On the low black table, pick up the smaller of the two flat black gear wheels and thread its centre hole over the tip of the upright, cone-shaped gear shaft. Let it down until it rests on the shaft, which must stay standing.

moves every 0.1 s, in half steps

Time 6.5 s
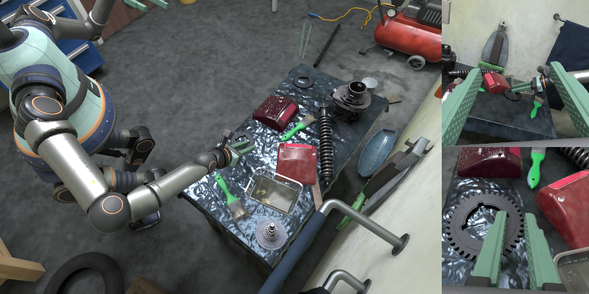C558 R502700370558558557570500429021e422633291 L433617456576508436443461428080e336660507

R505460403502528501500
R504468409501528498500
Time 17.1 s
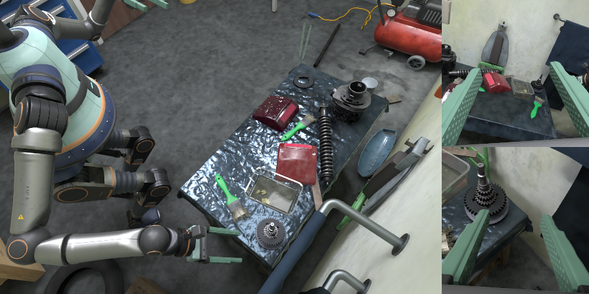C558 R490692285581559504505500400060e372645279 L433617456576508436443461428080e335660507

done
